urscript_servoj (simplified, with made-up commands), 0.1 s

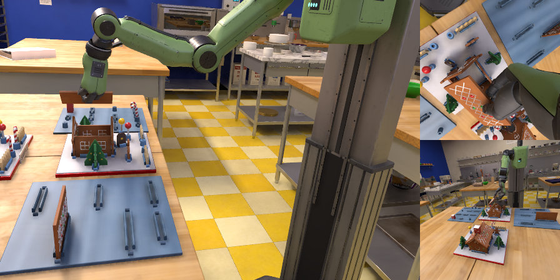R joints 39 15 71 -96 -99, 608 -376 198, 18 -77 -61, 14 63 -76, 1, tips 15 37 124, 23 53 125, 7 53 125, -10 43 55. Torso joints 921. Base. Camera 842 644 471, -51 -78 -36, -85 52 8
servoj([0.6810, 0.2657, 1.2392, -1.6704, -1.7357])
rq_move(253)
set_thumb([0.015, 0.037, 0.124])
set_index([0.023, 0.053, 0.125])
set_middle([0.007, 0.053, 0.125])
set_ring([-0.010, 0.043, 0.055])
set_torso([0.921])
set_base([0.000, 0.000, 0.0000])

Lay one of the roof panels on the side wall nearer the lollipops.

servoj([0.6453, 0.2776, 1.2185, -1.6214, -1.7232])
rq_move(255)
set_thumb([0.017, 0.056, 0.117])
set_index([0.021, 0.043, 0.121])
set_middle([0.006, 0.044, 0.121])
set_ring([-0.010, 0.042, 0.056])
set_base([0.000, 0.000, -0.0004])
